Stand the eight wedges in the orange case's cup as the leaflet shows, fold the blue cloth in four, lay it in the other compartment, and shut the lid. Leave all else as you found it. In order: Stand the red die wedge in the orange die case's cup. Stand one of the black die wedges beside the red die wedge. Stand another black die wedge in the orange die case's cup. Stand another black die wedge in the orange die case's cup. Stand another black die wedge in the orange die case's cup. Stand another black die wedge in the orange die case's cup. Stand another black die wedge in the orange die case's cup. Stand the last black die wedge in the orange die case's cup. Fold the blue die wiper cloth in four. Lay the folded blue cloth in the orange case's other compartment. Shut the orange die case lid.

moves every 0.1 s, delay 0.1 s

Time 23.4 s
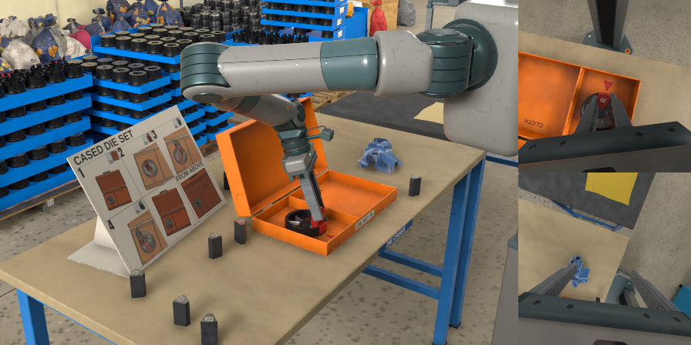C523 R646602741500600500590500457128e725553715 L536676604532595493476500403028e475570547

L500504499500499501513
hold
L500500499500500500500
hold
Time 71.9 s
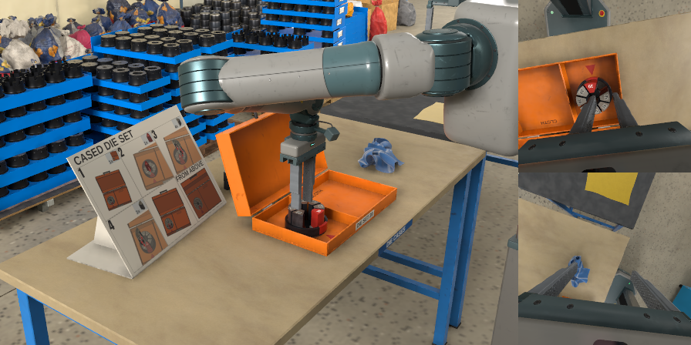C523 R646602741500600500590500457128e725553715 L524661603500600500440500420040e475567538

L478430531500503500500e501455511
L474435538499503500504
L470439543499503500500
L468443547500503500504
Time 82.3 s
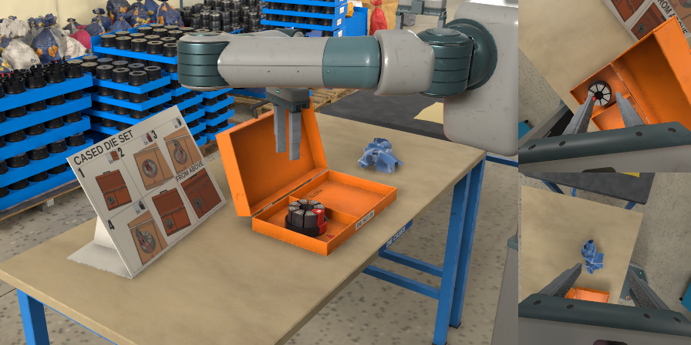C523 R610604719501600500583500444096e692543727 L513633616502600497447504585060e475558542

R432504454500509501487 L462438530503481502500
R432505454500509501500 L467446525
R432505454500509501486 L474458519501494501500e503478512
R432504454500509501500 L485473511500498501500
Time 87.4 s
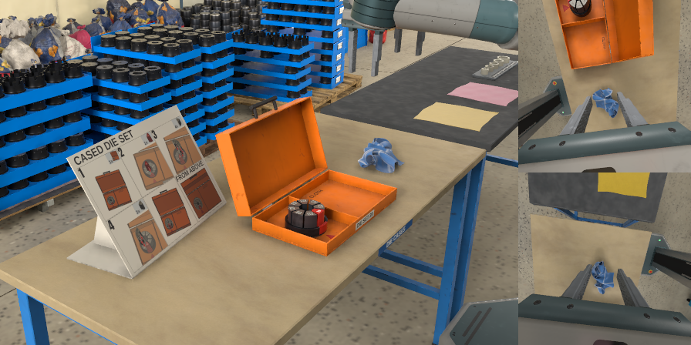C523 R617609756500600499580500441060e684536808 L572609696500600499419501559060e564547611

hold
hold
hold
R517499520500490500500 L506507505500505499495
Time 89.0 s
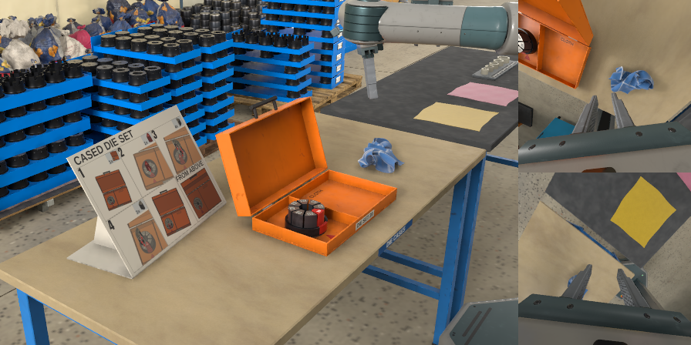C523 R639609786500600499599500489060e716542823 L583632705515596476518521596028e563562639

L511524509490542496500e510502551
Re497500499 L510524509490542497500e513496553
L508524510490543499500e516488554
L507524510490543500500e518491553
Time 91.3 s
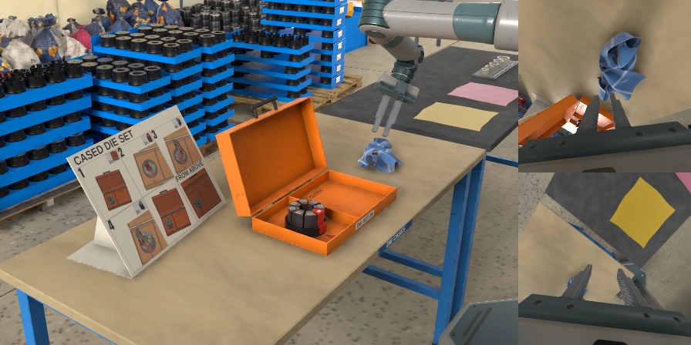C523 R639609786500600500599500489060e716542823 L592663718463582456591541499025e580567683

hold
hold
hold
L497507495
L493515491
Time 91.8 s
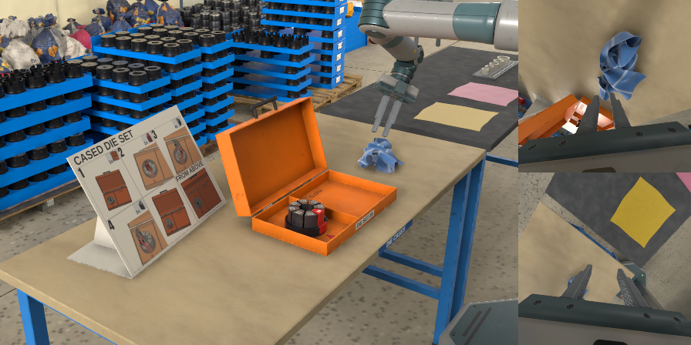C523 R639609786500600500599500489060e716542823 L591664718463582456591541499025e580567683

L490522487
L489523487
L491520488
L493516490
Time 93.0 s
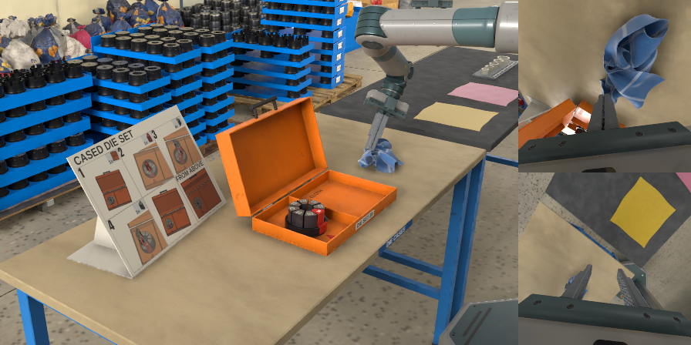C523 R639609786500600500599500489060e716542823 L583674712463582456591541499002e577573677

hold
L500499499501500500500
L501495499502498498500
L501492498505495495500
L500491496508492492500
L499492493511489489500
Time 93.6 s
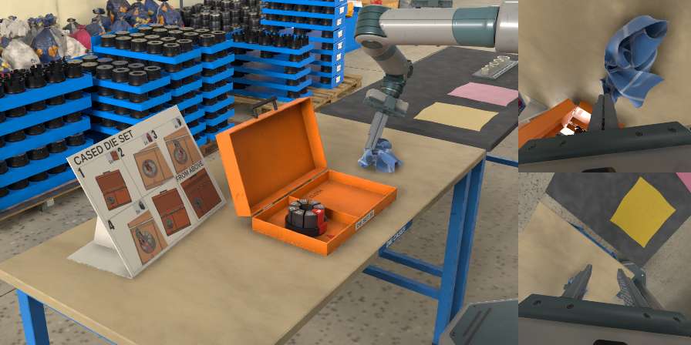C523 R639609786500600500599500489060e716542823 L583673712467584457592538503002e575571673

L498495491513487487500
L497496491514486486500
L496498491515486487500
R499501495500500500496 L496498491515486487500
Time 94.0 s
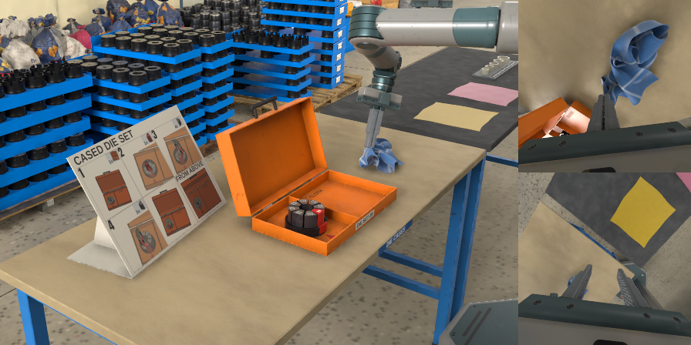C523 R639609785500600500599500489060e716542823 L583671709484593466595523520002e568570658

R493513481 L496498491515485488500
R485528463500500501492 L496498491516485488500
R479540449 L495498492516486489500
R477545443501500501496 L494498492517486489500
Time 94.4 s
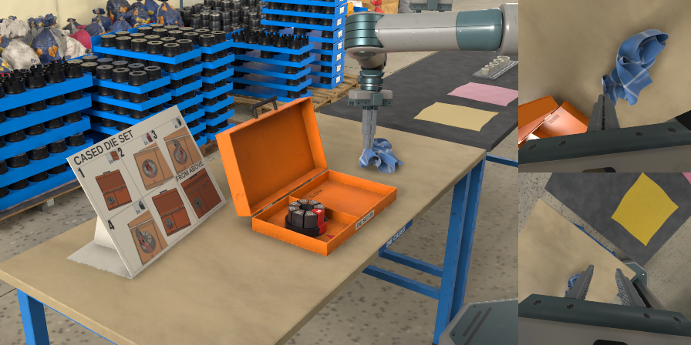C523 R636614779499600500599500489052e708545821 L581671707502598482592506538002e564572640

R476545442501500502500e447519483 L494498492517486490500
R476545442500500502496 L495498493517486490500
R476545442 L495497494518486491500
R477546442500500502500 L495497494518486492500
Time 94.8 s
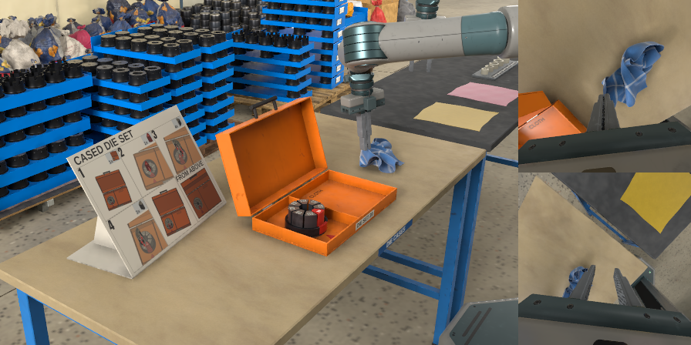C523 R628629760498600501599502489044e690551815 L579671705514599502585487552002e563575622

R476546442 L493496494518486493500
R477546442500499503500 L492496493516487493500
R477546443 L492496492512491495500
R477547444500500503497e453534460 L492497490
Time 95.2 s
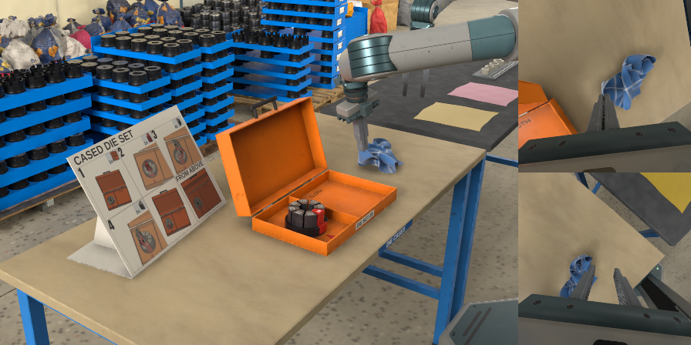C523 R620645742497600501599503489044e673562804 L577670703520595523574470560002e565578605

R477547445 L494497491
R478548448 L496498493
R483543459
R489537472 L499499498
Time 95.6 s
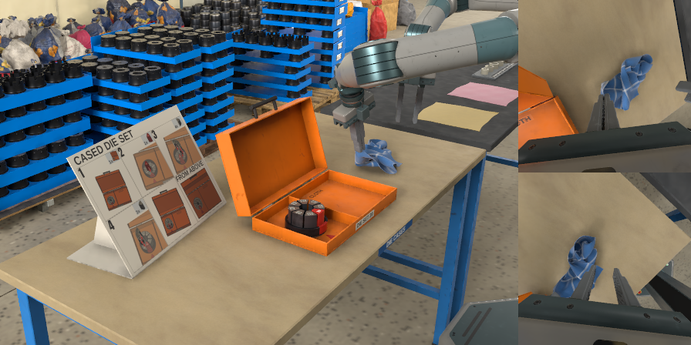C523 R612661724496600501599504489041e659573790 L574669700521594527572466560002e566578601

R496524486
R499512494
hold
hold
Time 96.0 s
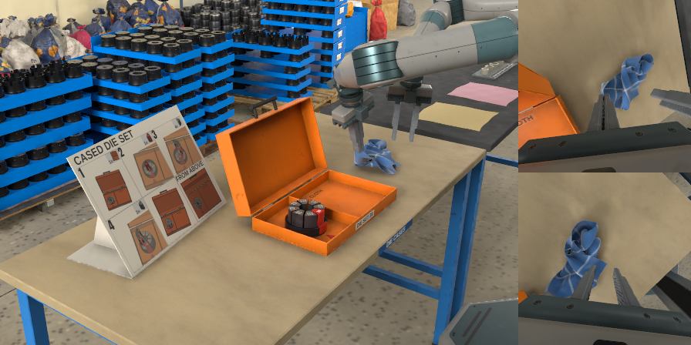C523 R610669718495600501599505489041e657578787 L574669699521594527572466560002e566578601

hold
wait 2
R502499501 L503498501
R503499502 L503498502
hold
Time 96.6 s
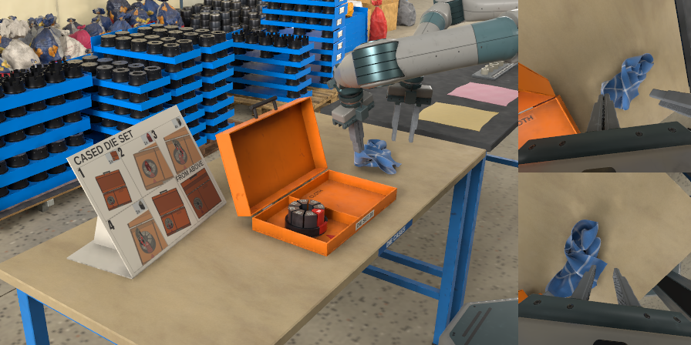C523 R610669718495600501599505489041e657578787 L574669699521594527572466560002e566578601

hold
hold
hold
R499513500500497500500
R498528499500494500500
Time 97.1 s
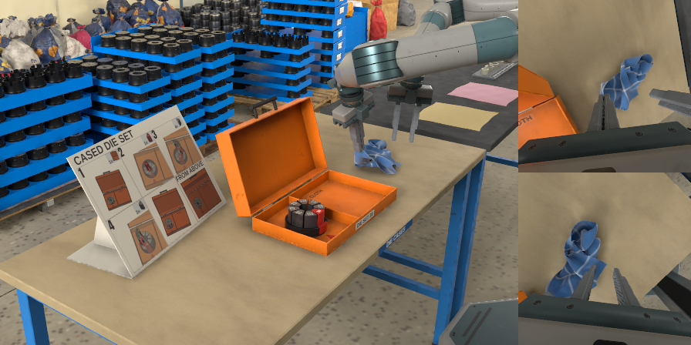C523 R610669719495600501599505489041e657578787 L574669700521594527572466560002e566578601

R496541498500492500500
R496543498500493501500
R497537498499495501500
R499530499 L502499500
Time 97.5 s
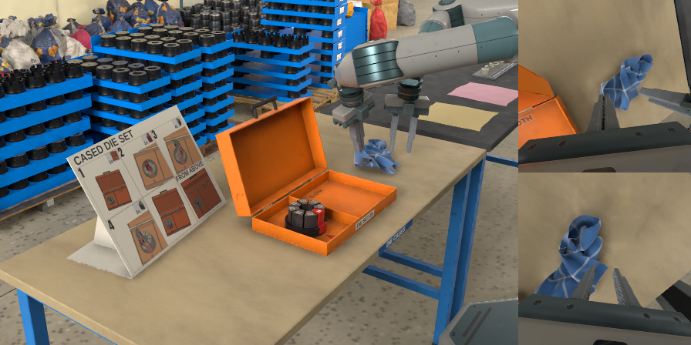C523 R609681718495600500600505497041e657587784 L574669700521594527572466560002e566578601

R500521499 Le499497503
R501514500
R499507500
R496504500500500500490
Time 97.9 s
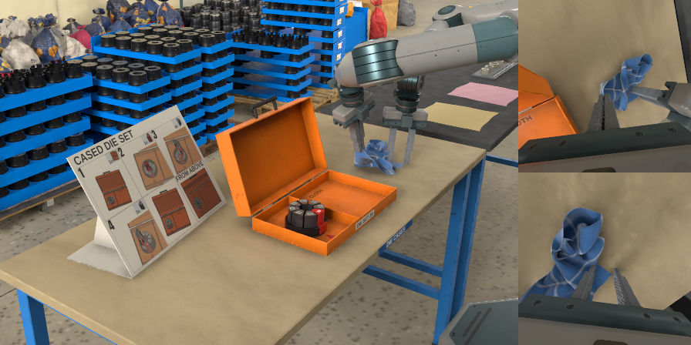C523 R608688718495600500600505498041e657590783 L574669700521594527572466560002e566577602

R494504500500500500487
R490503501500500501490
R489503501500500502490
R491503501500500501490
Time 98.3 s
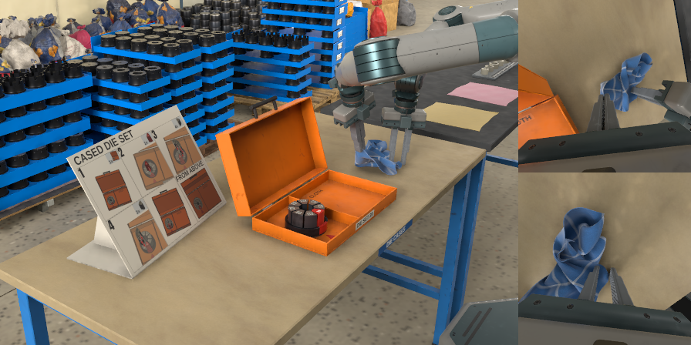C523 R606688718495600500600505498019e656590782 L575669700521594527572466560002e566577602

R496503501500500501490
R499503501500500500493
R502502501500500500495
hold
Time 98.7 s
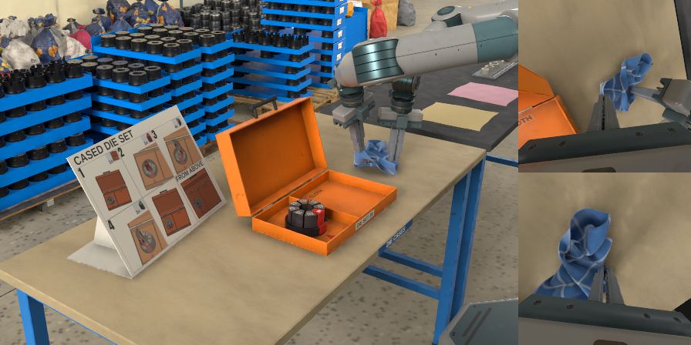C523 R604688718494600500600506498002e656590781 L574669700521594527572466560002e566577602

hold
R502497505499501498500 L500495502499496501500
R502490511497503497500 L499490505497491502500
R501477522495507494500 L497480510492482504500
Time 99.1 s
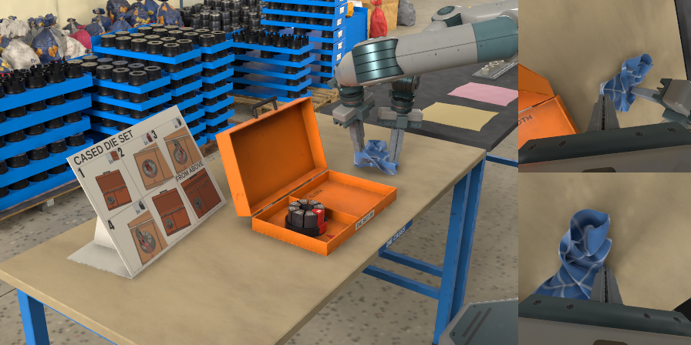C523 R604687719496600499600504497002e657590782 L574668700519594527570467563002e565576602

R500463530493511492500 L495471514488474506500
R501454536491514491500 L494465517485468506500
R502451538490515490500 L495463517484466505500
R503451538489515490500 L496463515484465504500
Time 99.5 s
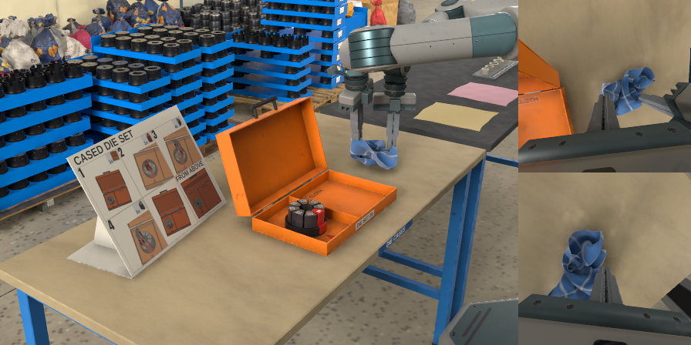C523 R604675730504599491598494484002e662583791 L572659705507598517548482586002e563569612

R504451537488514491500e522479527 L497462514483465502500
R505451535488514492500 L498462513483465501500
R507451534488514492500 L499462513483465499500
R508451533487515493500 L501462512483465497500e503476546
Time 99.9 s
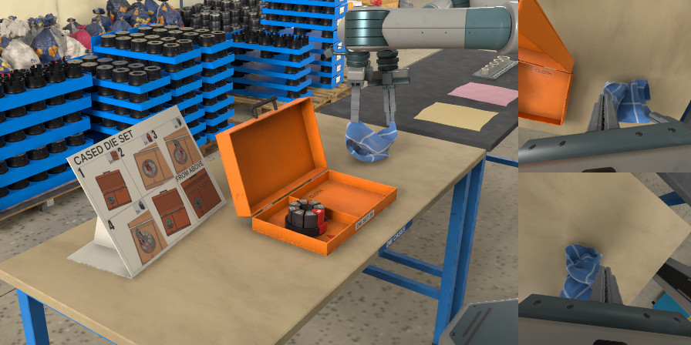C523 R605659741511597476593482469002e670576800 L570647709503600500511500599002e562561627

R510451533487515493500 L503462511484465495500e505476545
R511451532487515494500 L504461510484465494500e506479540
R512451531487514495500 L506462508485465492500
R513451529486514495500 L507462507486465491500
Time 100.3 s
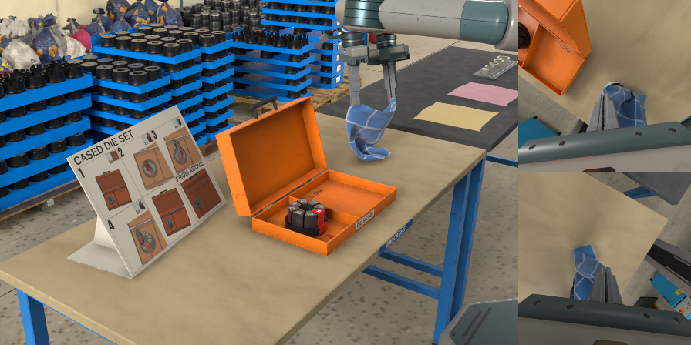C523 R608643752512591461586470458002e679572808 L571635713513598485472518594002e564553639

R514451528486514496500 L508462506487465489500
R515451527486515497500 L509462505488465488500
R517451526486515497500 L510463504490466487500
R519451525486514498500 L511463502492468487500
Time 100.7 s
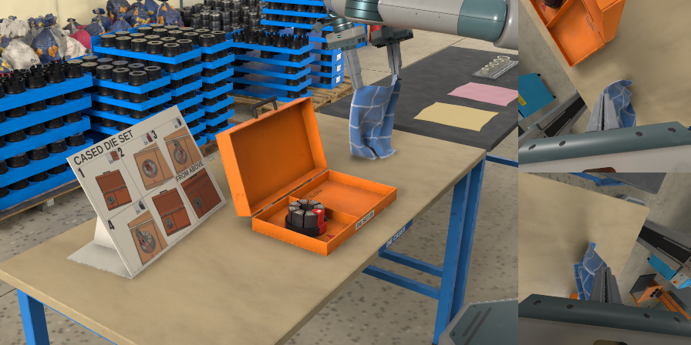C523 R612628761508583445576460450002e691569816 L574623715532593480442536573002e565550644

R520452523488512498500 L512463501494471488500
R519457520492508499500e527489512 L511467500496480491500
R516464515e518486507 L510472499e500497499
R512474510498501500500 L508480499e502490501
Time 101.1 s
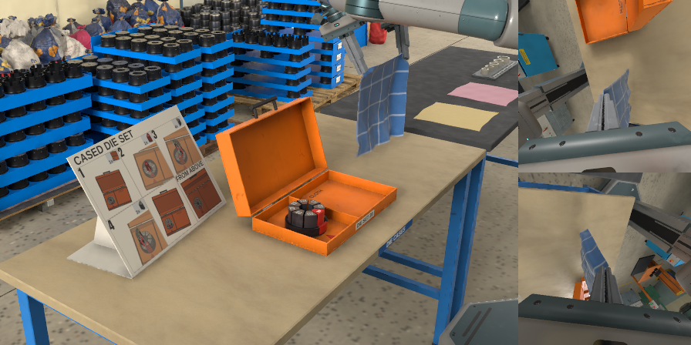C523 R618613769502577436570453446002e702566821 L577612716547587486430546554002e565548642

R508483507 L506487499
R505491504
L502496499
hold
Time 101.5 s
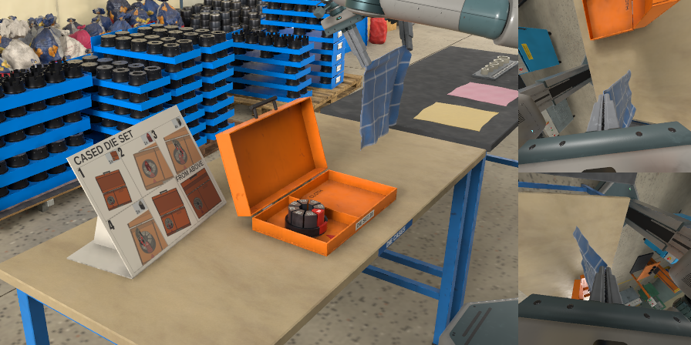C523 R620609770502576435570453447002e704564821 L578608716548587486430547554002e565546642

hold
hold
hold
hold
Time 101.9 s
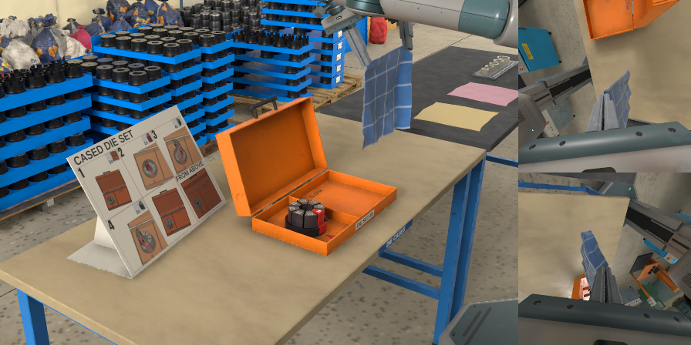C523 R620609770502576435570453447002e704564821 L579608716548587486430547554002e565546642

R501499500
hold
hold
hold
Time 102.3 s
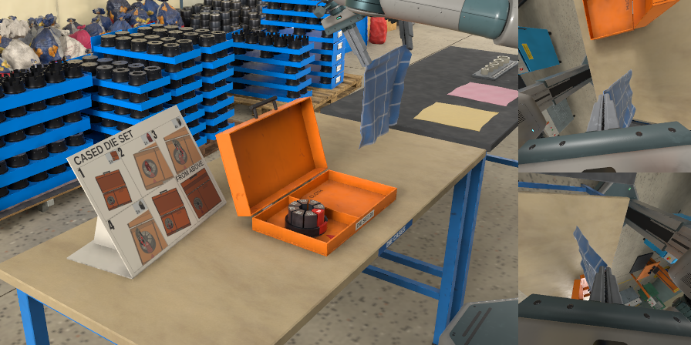C523 R620609771502576435570453447002e704564821 L579608716548587486430547554002e565546642

hold
hold
hold
hold
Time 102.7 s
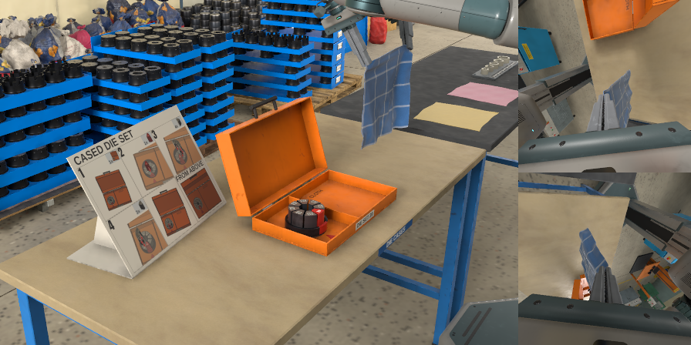C523 R620609771502576435570453447002e704564821 L579608716548587486430547554002e565546642

hold
hold
hold
hold
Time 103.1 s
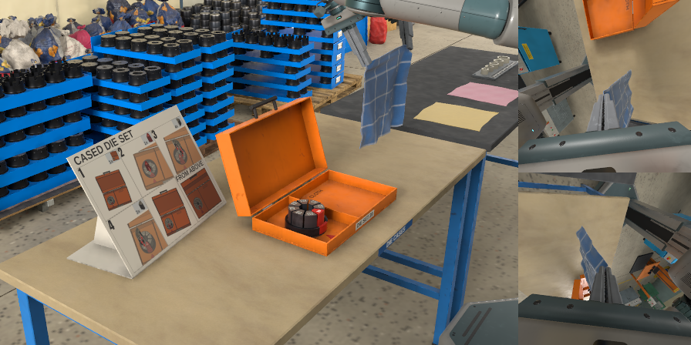C523 R620609771502576435570453447002e704564821 L579608716548587486430547554002e565546642

hold
hold
hold
hold
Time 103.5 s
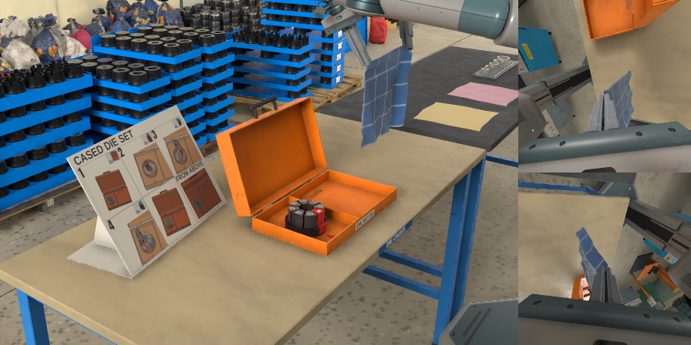C523 R620609771502576435570453447002e704564821 L579608716548587486430547554002e565546642

hold
hold
hold
hold
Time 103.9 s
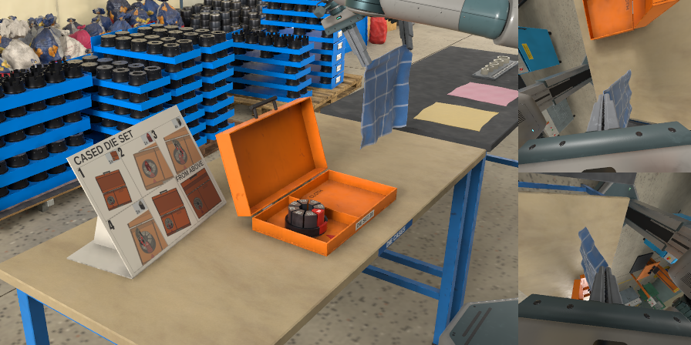C523 R620609771502576435570453447002e704564821 L579608716548587486430547554002e565546642

hold
hold
hold
hold
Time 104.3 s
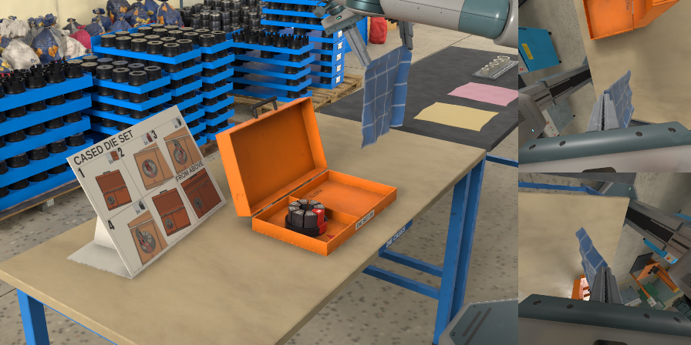C523 R620609771502576435570453447002e704564821 L579608716548587486430547554002e565546642

hold
hold
hold
hold
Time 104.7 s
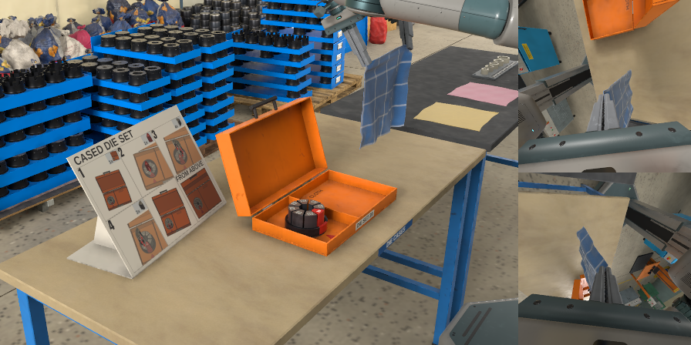C523 R620609771502576435570453447002e704564821 L579608716548587486430547554002e565546642

hold
hold
R509515493 L509514490
R517530486 L518527481
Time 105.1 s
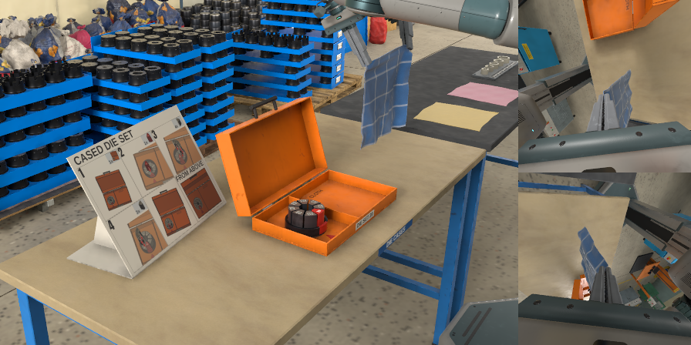C523 R620610770502576435570453447002e704564822 L579609716548587486430547554002e565546641

R527539478 L528536473
R533539474 L533536470
R537536471 L536535469
R540536470e528517506 L538535469
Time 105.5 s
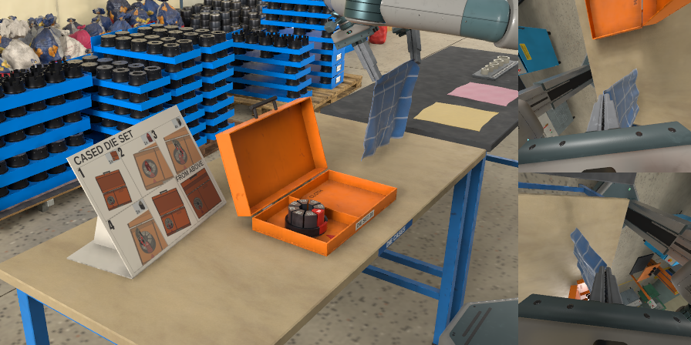C523 R629622763502576435570453447002e712571824 L589620707547587486430547554002e563551632

R540536471 L537535469
R540536471 L537536470e498515479
R539537471 L537537470
R539537471 L537537469
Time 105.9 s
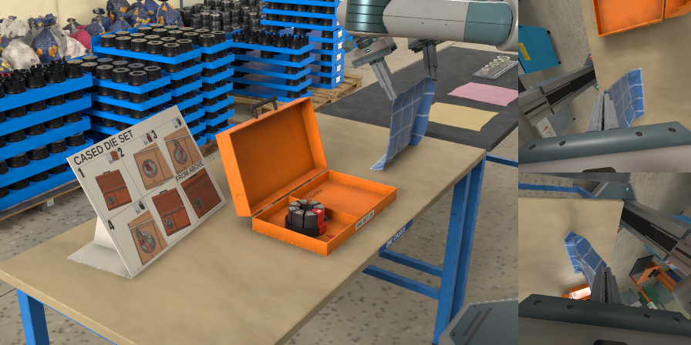C523 R642634753502576436570453446002e721576825 L600632698547587486430547553002e563556624

R539537470 L537536469
R539536471 L537536469
R539536470 L537536470
R539537471e518517499 L537536470e501519489
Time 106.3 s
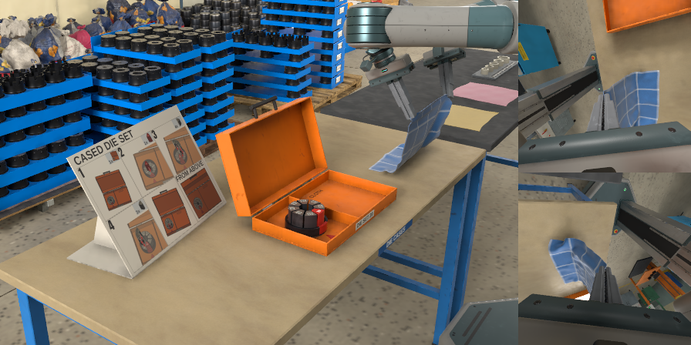C523 R654646744502576435570453446002e728582825 L612643689547587486430547553002e563563618

R539537470 L537536470e501518491
R537535472 L535534471
R528525480 L526525478
hold
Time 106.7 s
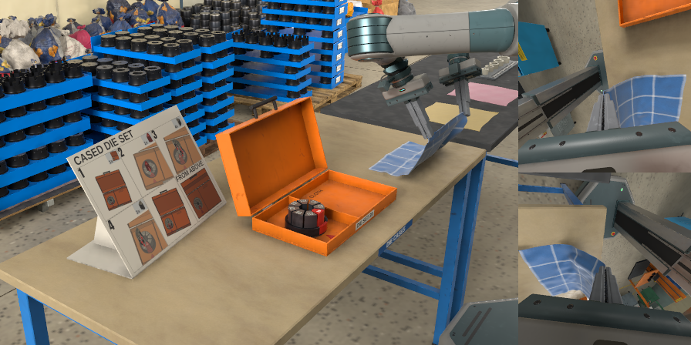C523 R665657735502576435570453447002e733588825 L623654681547587486430547553002e563568615

hold
hold
hold
R502500499
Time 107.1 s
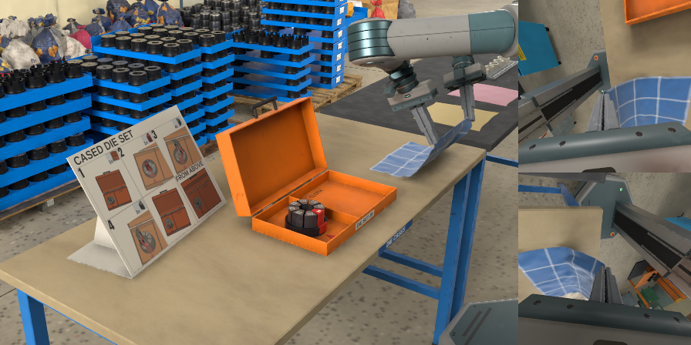C523 R667659735502576435570453447002e734588825 L624656680548587486430547553002e563569614

hold
R500500501 L499500499
R491500507500500499500 L490502505498501499500
R480502514499500497500 L480505513497501498500
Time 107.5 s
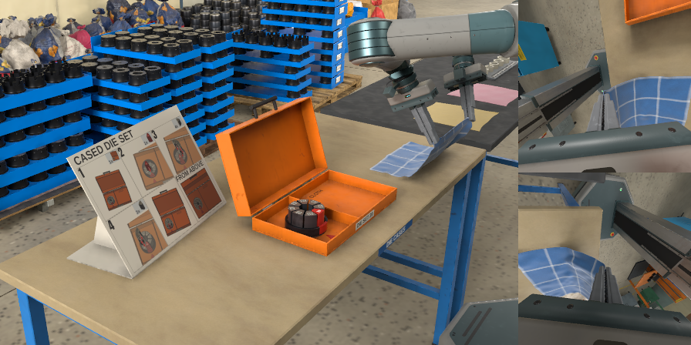C523 R666659735502576435570453447002e733588825 L624656680548587486430547553002e563569615

R467508522497499495500 L466511523495500496500
R458515529496499493500 L456518530495500495500
R452523533495499493500 L450527534494500494500
R449529535495499493500 L448534535495500494500e504526547
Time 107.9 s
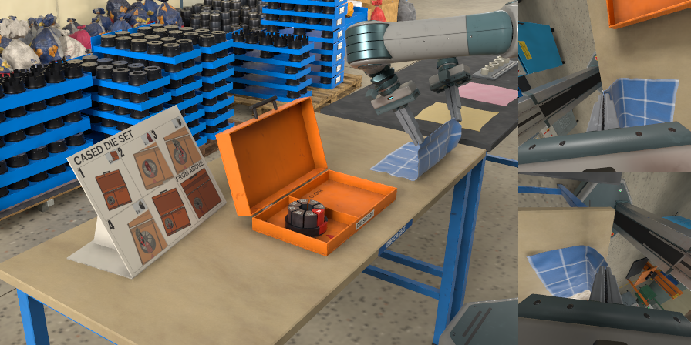C523 R654663743508573432567446449002e724592823 L611661689553583481433555550002e563574623

R451535533495499493500 L450540534495500494500e507530551
R455538531495499494500 L453543532495499495500e511534553
R461539526496499495500 L459544527496499495500e513534553
R467537522497499496500 L466541523497500496500e516534548
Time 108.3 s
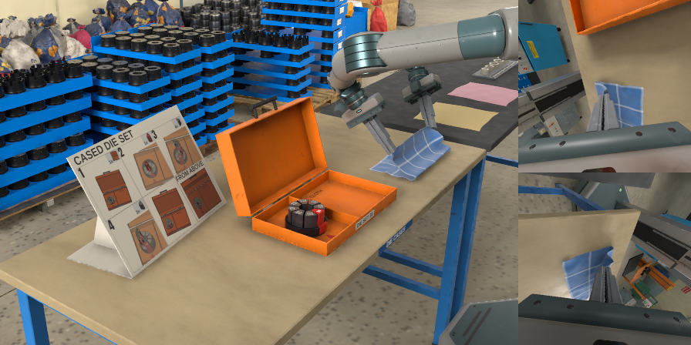C523 R638674754514568428563438454002e708599816 L596674700560577477437563546002e566584639

R475533517498500497500 L474535517498500498500
R481525512499500498500 L481527512498500499500
R489516507 L489517507
R496507503501500499517 L495508502500501500518
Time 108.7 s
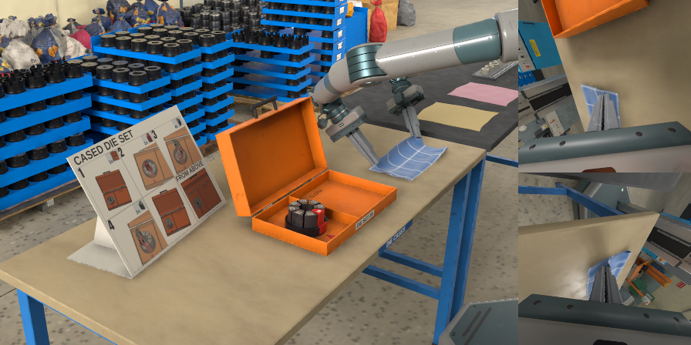C523 R631684758517565426561434456002e699605810 L588684705563574476439566544002e570592650

R501500500 L500500499
R504495498501500500500 L503495497
R504494500 L502492498
R503490504 L498488500
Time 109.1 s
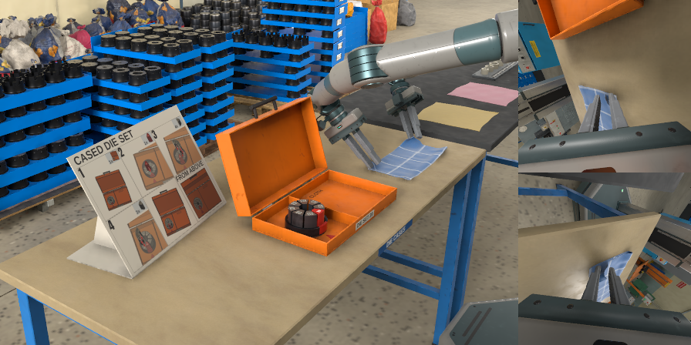C523 R632683758517565426561434456019e699605810 L588683705562574476439566544020e570592650

R500483512 L491481503
R499475518501500501500 L486476504500500500504
R501458518502501504500e511472516 L488475504
R507443516505501508500e527463524 L493478502500502501503
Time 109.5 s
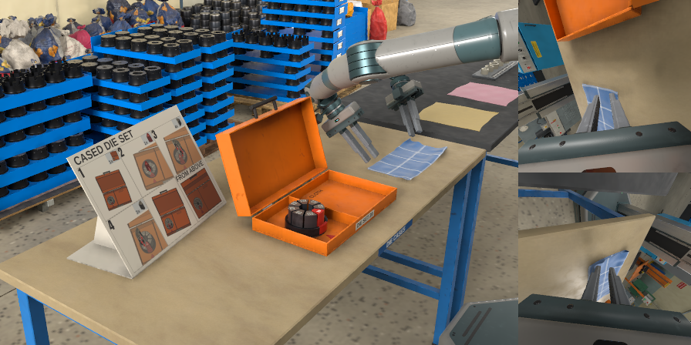C523 R631676763516566427562436455019e701600813 L584677706562574476439565544024e569588650

R517435518507501513500e547457530 L497481499502511505500
R527434521508502517500e561458530 L499482496504520509504
R534436526509502519500 L501485494506527512500
R537437528508502520509 L503486493508531513503
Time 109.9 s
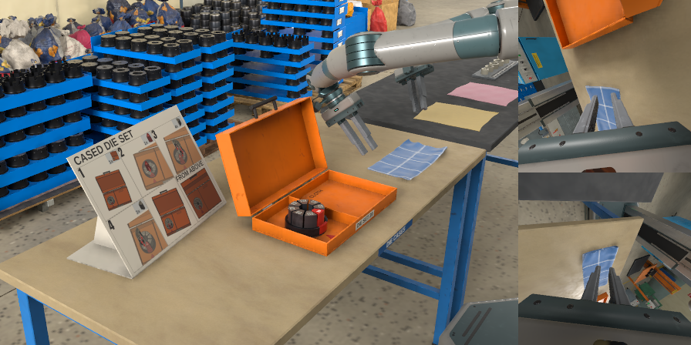C523 R638655770502574433570451448019e719586823 L584671705552580469443559557031e567581651

R538438529508502520500 L505490492510532512500
R538439529507502520514 L507493491511532511504
R538439529507502520500 L508496490512532510500
R539439529506502520509 L509497491512532509503e496482491
